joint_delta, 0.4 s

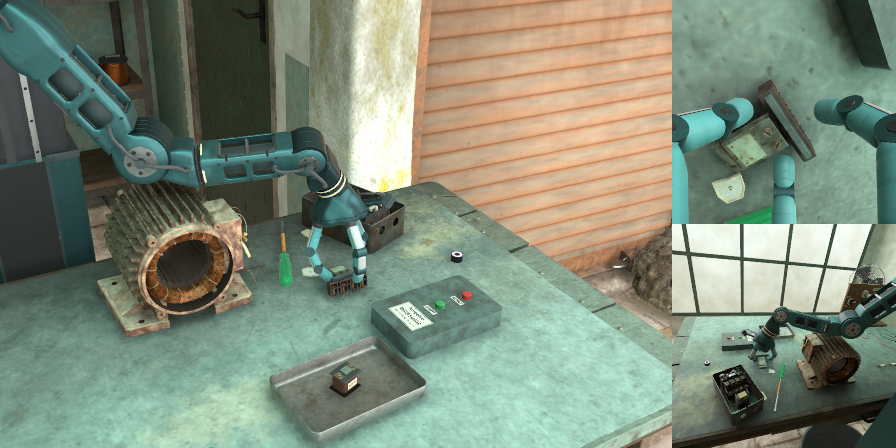R joints -67 30 66 17 -66 119, 301 488 888, 32 0 -95, 47 -87 16, 54, tips 0 -36 152, 30 17 152, -31 18 152. Torso joints 771. Camera 1283 -87 1626, -76 43 -49, 48 88 2

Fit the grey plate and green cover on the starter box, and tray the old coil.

R501501484503515493501t500500501i500500500m501500500
